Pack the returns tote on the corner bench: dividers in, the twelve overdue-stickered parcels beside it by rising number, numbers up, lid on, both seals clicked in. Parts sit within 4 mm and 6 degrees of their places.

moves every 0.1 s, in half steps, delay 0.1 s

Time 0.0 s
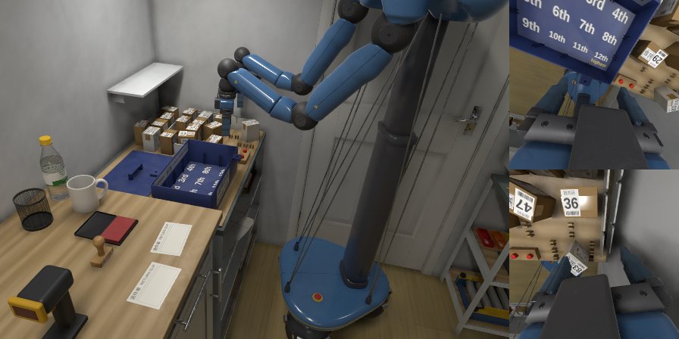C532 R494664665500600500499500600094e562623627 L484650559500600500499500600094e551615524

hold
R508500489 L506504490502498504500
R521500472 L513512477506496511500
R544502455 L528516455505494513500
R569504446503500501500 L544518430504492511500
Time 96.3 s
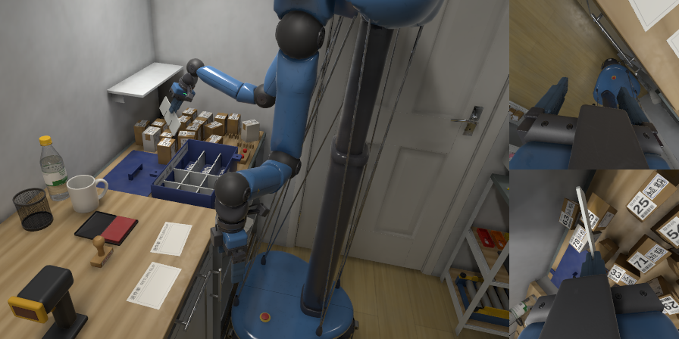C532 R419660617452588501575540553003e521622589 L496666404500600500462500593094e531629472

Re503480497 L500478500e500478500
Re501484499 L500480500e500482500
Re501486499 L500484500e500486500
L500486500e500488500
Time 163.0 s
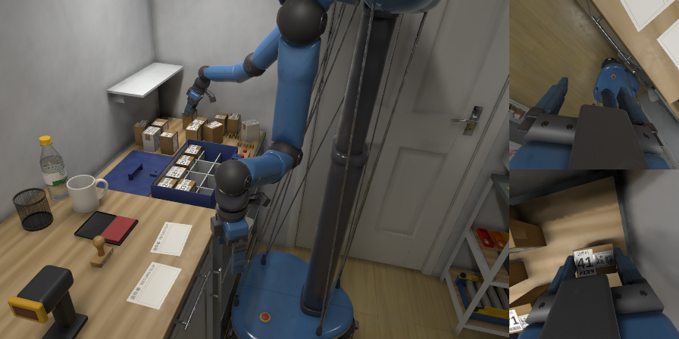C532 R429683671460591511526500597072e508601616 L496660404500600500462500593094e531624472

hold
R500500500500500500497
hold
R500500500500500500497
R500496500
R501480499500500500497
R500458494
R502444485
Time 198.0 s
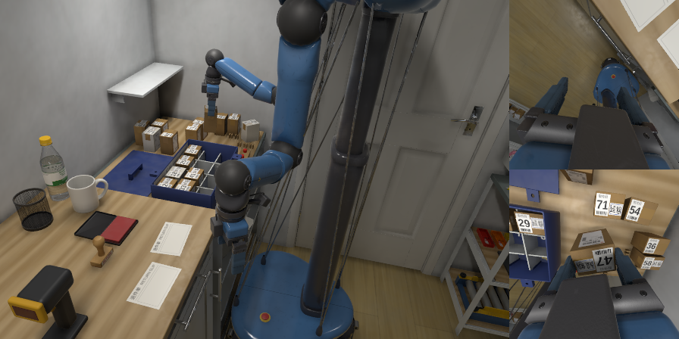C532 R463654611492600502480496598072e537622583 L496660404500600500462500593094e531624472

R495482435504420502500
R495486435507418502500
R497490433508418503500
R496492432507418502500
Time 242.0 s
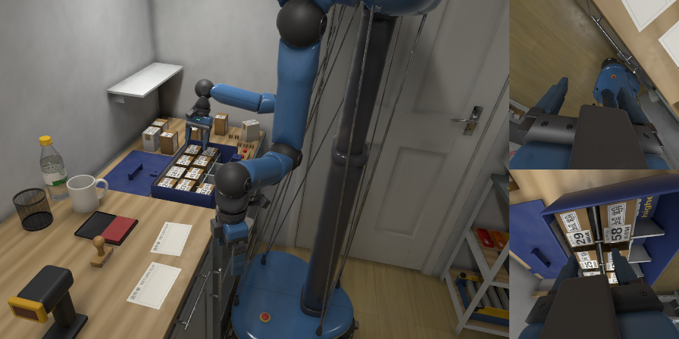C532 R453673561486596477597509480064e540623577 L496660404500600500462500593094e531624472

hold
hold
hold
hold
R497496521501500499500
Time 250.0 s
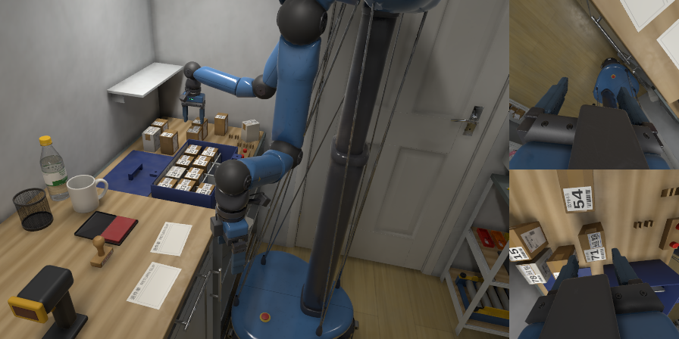C532 R443671617500600500599500485064e518615590 L496660404500600500462500593094e531624472

hold
hold
R500514500
R500530500501500499500
R500536500
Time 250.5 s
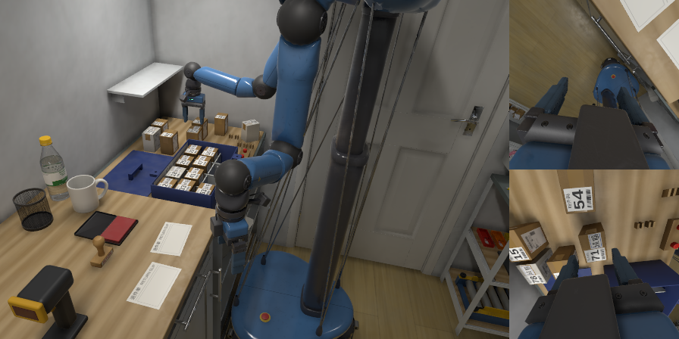C532 R443672617500600500599500485064e518615590 L496660404500600500462500593094e531624472

R500534500
R500530500
R500524500
R500518500
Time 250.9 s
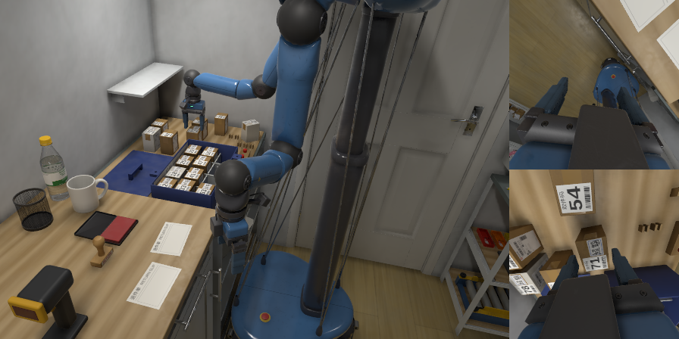C532 R443680617500600500599500485064e518615590 L496660404500600500462500593094e531624472

R500512500500500500497
R500508500
R500506500
hold
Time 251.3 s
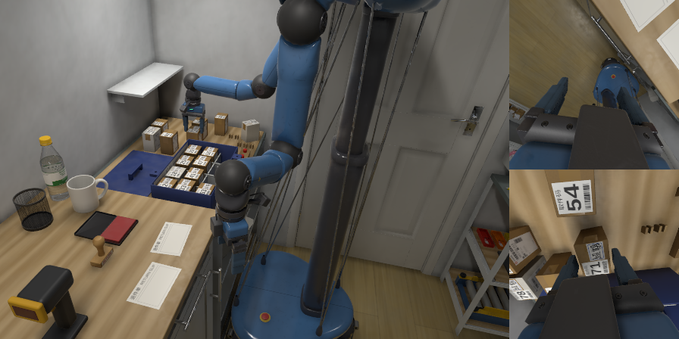C532 R443683617500600500599500485064e518615590 L496660404500600500462500593094e531624472

R500500500500500500497
hold
R500498500500500500497
hold
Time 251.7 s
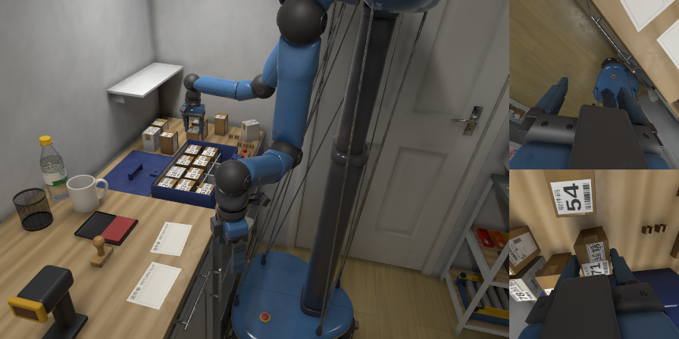C532 R443684617500600500599500485058e517615590 L496660404500600500462500593094e531624472

R500500500500500500497
hold
R500500500500500500497
hold
R500496500500500500497
R501478499
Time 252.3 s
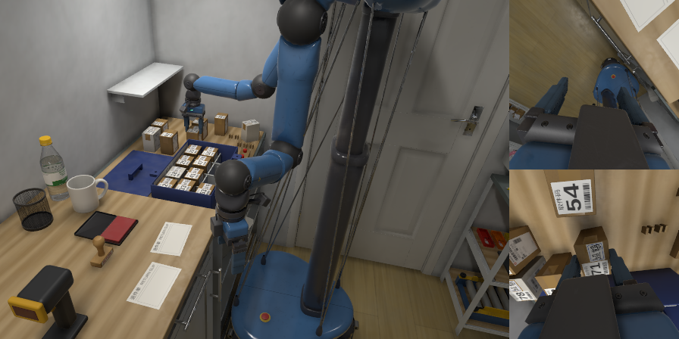C532 R443683617501600500599500485054e518615590 L496660404500600500462500593094e531624472

R502452493
R507426478499502501500
R511408461500502503497
R516404440500500503500
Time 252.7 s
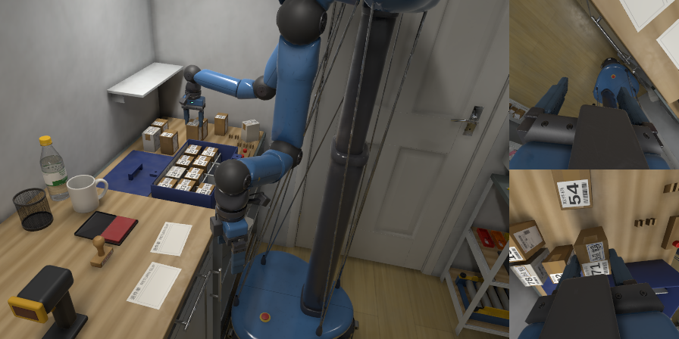C532 R444671614500600500599500484054e519616589 L496660404500600500462500593094e531624472

R520408423500500506500
R524424409498500507500
R524444404498500507500
R526466394498502507500
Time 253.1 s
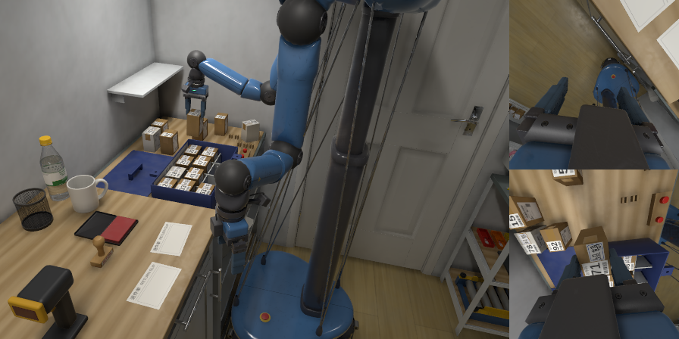C532 R448653597495600500599505484054e525619583 L496660404500600500462500593094e531624472

R530484386498504507500
R533496380498504504500
R534502379496502501500
R537506376493502498500
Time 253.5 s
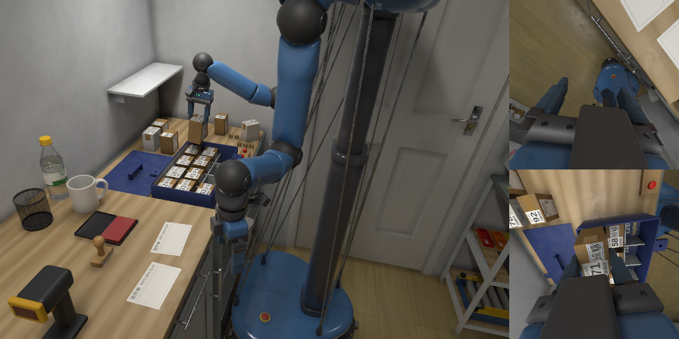C532 R455650572490600499598509482054e534621577 L496660404500600500462500593094e531624472

R537508376495502497500
R536508377493502495500
R536508377495502494500
R535510383496502493500
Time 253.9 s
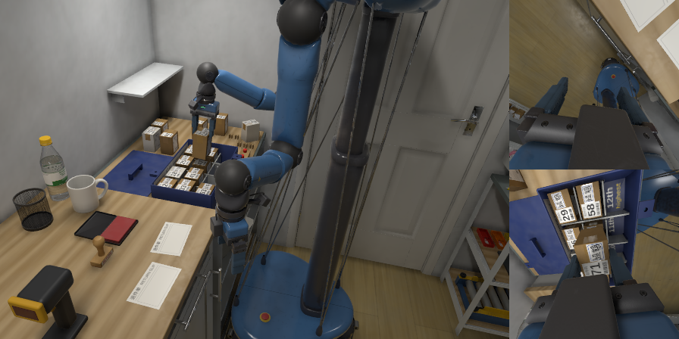C532 R464652542493600495598506480054e538622571 L496660404500600500462500593094e531624472

R535516392499502490500
R529524415501502486500
R523528442502500485500
R516526467503500489500
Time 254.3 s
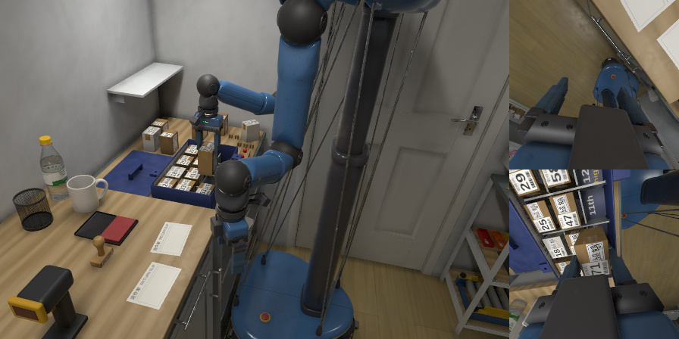C532 R470657523503600497598497479054e534621565 L496660404500600500462500593094e531624472

R511518485503500492500
R506510495
R501502499500500497500
hold
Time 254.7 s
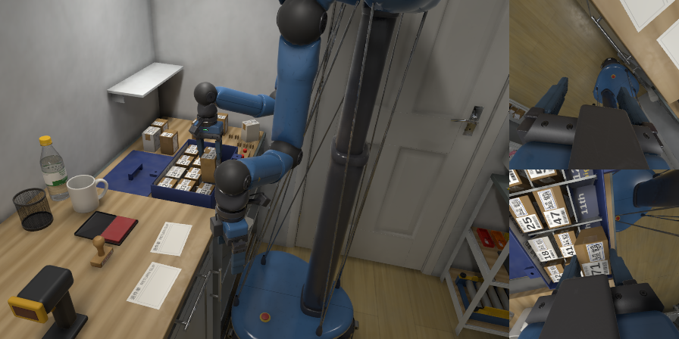C532 R472659521507600499597493478054e533620564 L496660404500600500462500593094e531624472

hold
hold
R503520500
R506544500
R506560500
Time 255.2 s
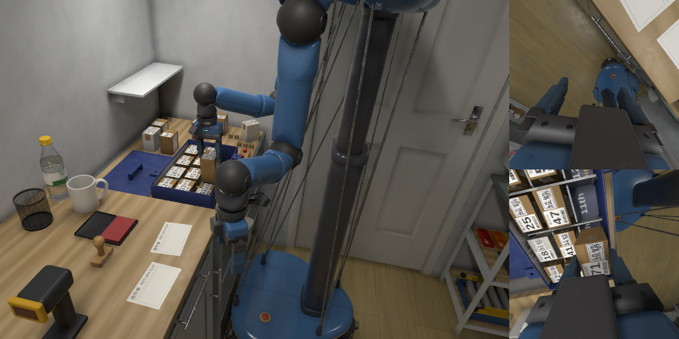C532 R472661521507600498597493478054e534620564 L496660404500600500462500593094e531624472

R503566500
R501560501
R500548500
R500536500
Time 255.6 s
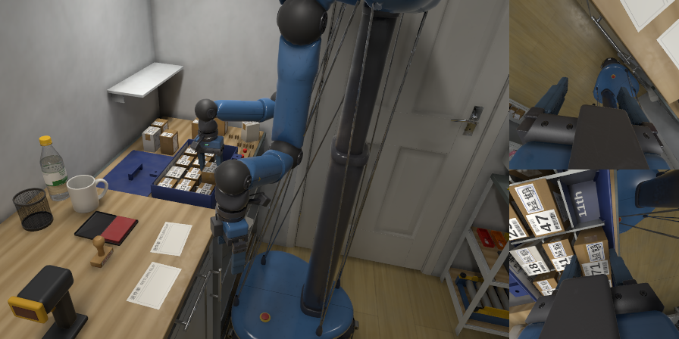C532 R473675521507600499597493478054e536621565 L496660404500600500462500593094e531624472

R500526500
R501518501
R500512500499500501504
hold
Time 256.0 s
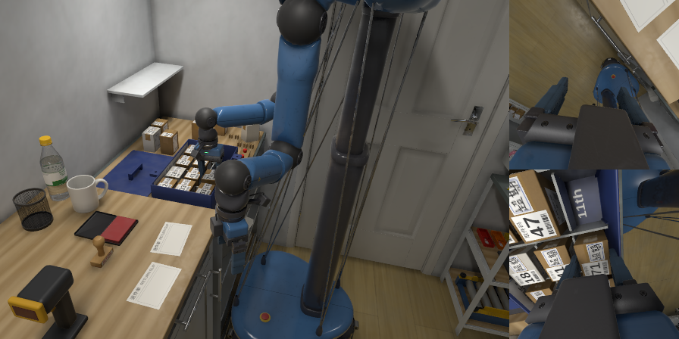C532 R473682521507600498597493478054e536621565 L496660404500600500462500593094e531624472

hold
R500502500
hold
hold
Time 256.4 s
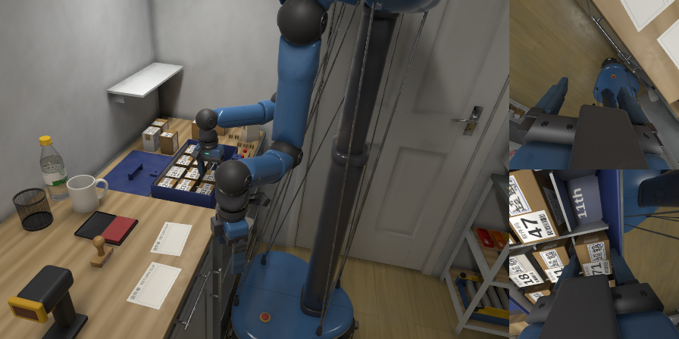C532 R473682521507600498597493478058e536621565 L496660404500600500462500593094e531624472

hold
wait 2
R500480500
R499462501501500501523
R497456505501498501500
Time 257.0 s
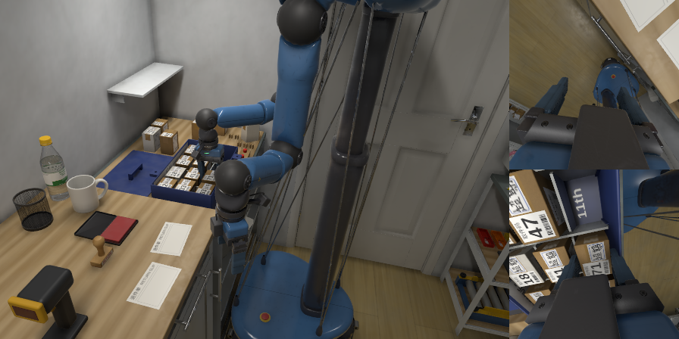C532 R472681521507600498597493478058e536621565 L496660404500600500462500593094e531624472

R492460512501494501500
R476466530502484506500
R457474551502474511500
R439488576503464516500
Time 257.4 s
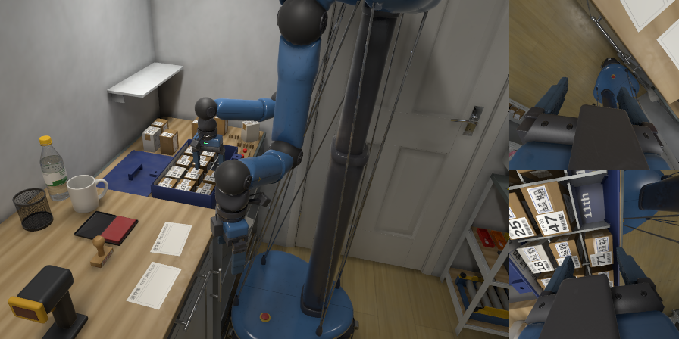C532 R468671526503600500599497487081e536621567 L496660404500600500462500593094e531624472

R426500592506456519500
R421502597509450519500
R419502599510450520500
R418500600513450521500
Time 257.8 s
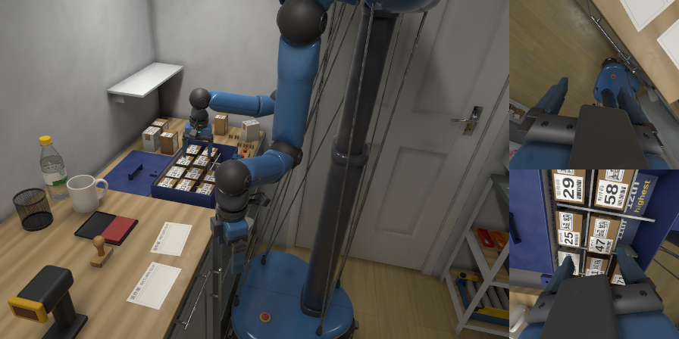C532 R455671543491600502598509517081e534621570 L496660404500600500462500593094e531624472

R418496600517450519500
R418492600519450518500
R418490600520448520500
R418496600524446521500
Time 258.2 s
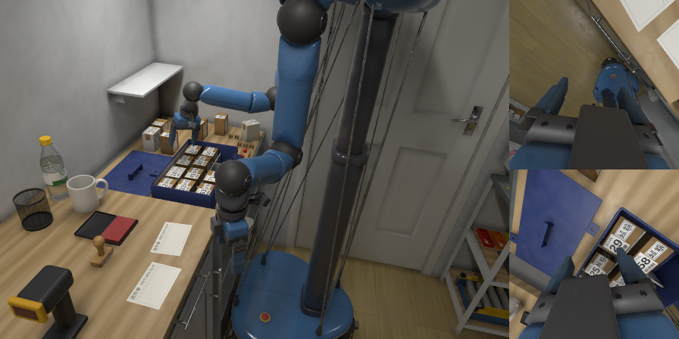C532 R437670565475597507583518553081e530620573 L496660404500600500462500593094e531624472

R418500600528444523500
R419502601531444523500
R422502602531446523500
R426504598529454520500
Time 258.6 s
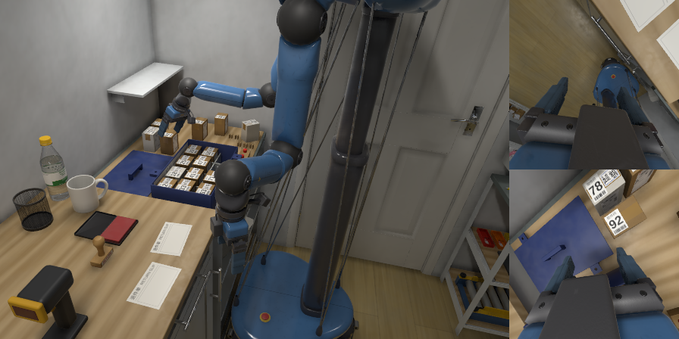C532 R419670587457590511551514585081e524619578 L496660404500600500462500593094e531624472

R431504591526464514500
R442508570519478510500
R454512551511488506500
R468514531
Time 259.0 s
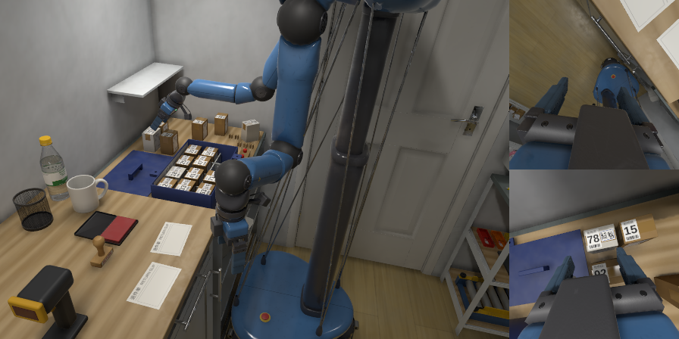C532 R404671606444582513525501597081e515615584 L496660404500600500462500593094e531624472

R479512516
R491506505
hold
hold
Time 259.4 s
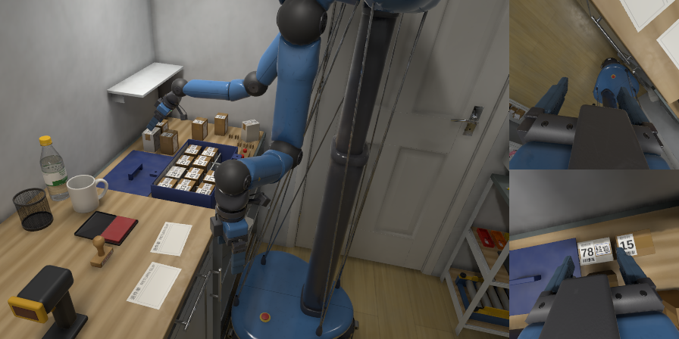C532 R399674611443581513522500597081e510612586 L496660404500600500462500593094e531624472

hold
hold
R493508501
R486516502
R486516502
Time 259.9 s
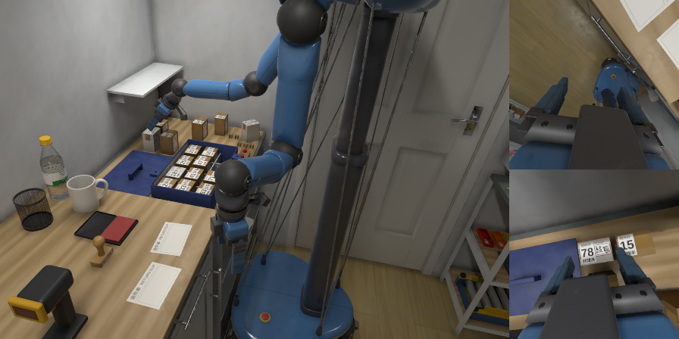C532 R399674611443581513523500597081e509611586 L496660404500600500462500593094e531624472

R489514502
R490510501
R493508501
hold
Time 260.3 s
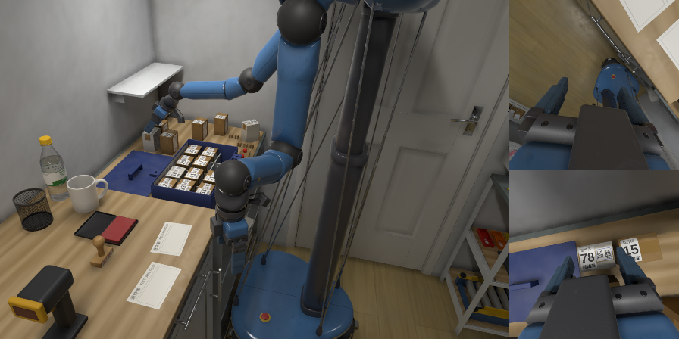C532 R396678611443581513523500597081e505609587 L496660404500600500462500593094e531624472

hold
hold
hold
R496508501
R490516504499498501500
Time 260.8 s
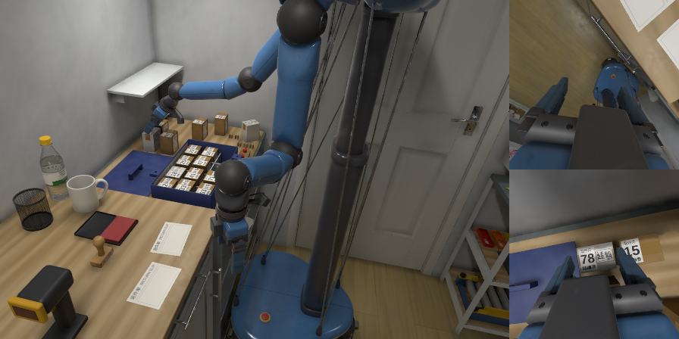C532 R396678611443581513523500597081e504608587 L496660404500600500462500593094e531624472

R487516503
R489514502500500500500
R491512502
R493510501500500500497
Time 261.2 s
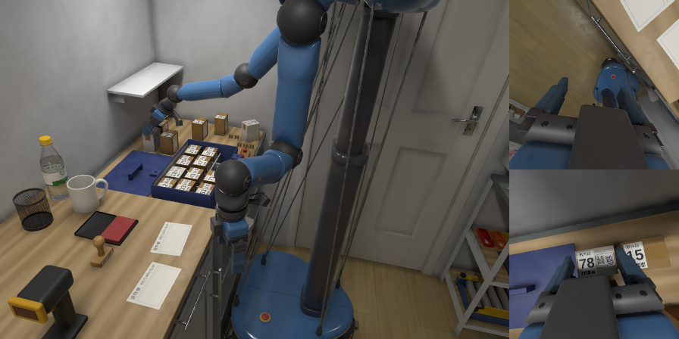C532 R393682612443581513522500598081e500605589 L496660404500600500462500593094e531624472

R496508501
R497504500
hold
R500500500500500500497
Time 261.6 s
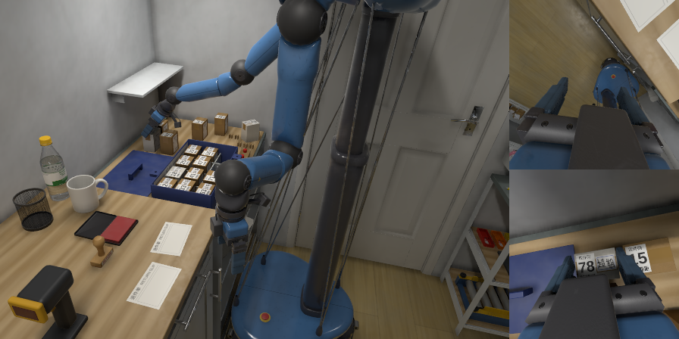C532 R392684612442581513522500598078e496602589 L496660404500600500462500593094e531624472

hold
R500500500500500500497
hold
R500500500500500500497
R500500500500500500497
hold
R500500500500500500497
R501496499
